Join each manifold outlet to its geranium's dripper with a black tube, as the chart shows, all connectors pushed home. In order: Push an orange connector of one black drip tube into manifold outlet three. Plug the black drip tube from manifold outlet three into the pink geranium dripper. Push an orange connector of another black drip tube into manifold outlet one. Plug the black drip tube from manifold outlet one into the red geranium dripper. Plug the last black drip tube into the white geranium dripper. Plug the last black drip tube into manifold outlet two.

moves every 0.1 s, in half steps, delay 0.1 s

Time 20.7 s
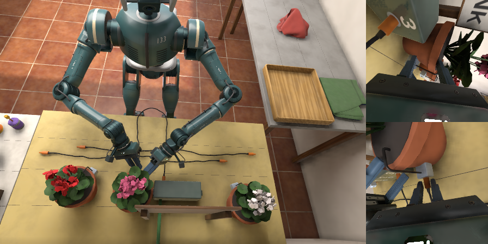C562 R480728306544575450413550499029e396697378 L486716295436543436470410470053e578681378

R498500500 L502520502
R491486509 L502510502
R479470517502502500500 L505496507
R454460526504510503500 L519488521
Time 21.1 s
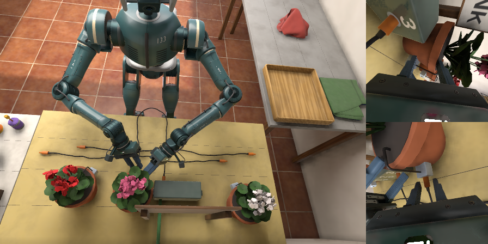C562 R478726307544575450413550499030e393696379 L486716295437544436469410469052e578680378

R427460528505520505500 L536480533
R402476520509534509500 L556476534505494493500e547474527
R387496512512546514500 L571484528512486488496e546466529
R381506511514552514500e465490521 L583502512521478481500e531466521
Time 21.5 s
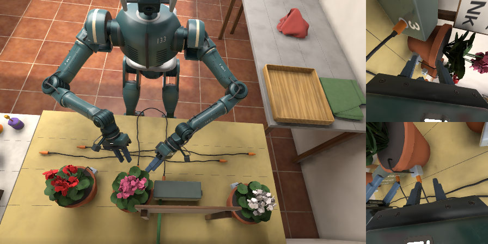C562 R461720312530579447413545518030e382692383 L495712301441549436466413464051e588675384

R379506515514552514500e467492521 L589522499526472473496e515468508
R378506517516552514500 L591530497529468470500e508470503
R378502517514552514500 L595528500529466470500e500474498
R381500515514552514500 L596524506529466470500e502476500
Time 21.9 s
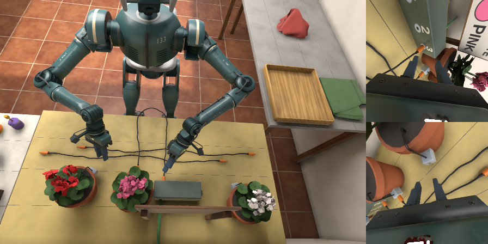C562 R435721315502586450423533554030e375689387 L514717302466570437461429441043e590669386

R383498515514552514500 L595520512529468470496e497478495
R387496514514552516500 L595516516529468470500e497478495
R391496515514552516500e496490499 L594512522529468470497e493476495
R393492513514552514500e494486499 L593506526529468470500
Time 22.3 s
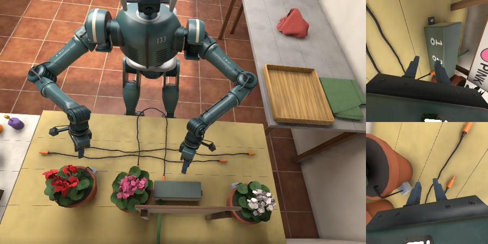C562 R414720317478589461443521580030e372687389 L532720304494585447464449422039e590666385

R397492511514552514500e495474495 L593500530529466470497
R401490512514552514500e493458495 L590494533529466470500
R407496515514548514500e495452491 L588492535529468470500
R421520515510540512500 L583490538529468470500
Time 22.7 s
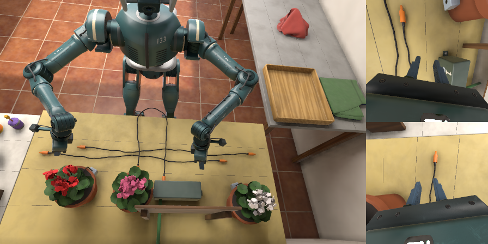C562 R391719319458589483477507597030e371681389 L552721310524592469477474406033e589661384

R438546511507530509500 L579494540529468470497
R463554507505516505500 L568516534524474475500
R484544500 L553540524516482484500
R496526499 L533550513507490491500
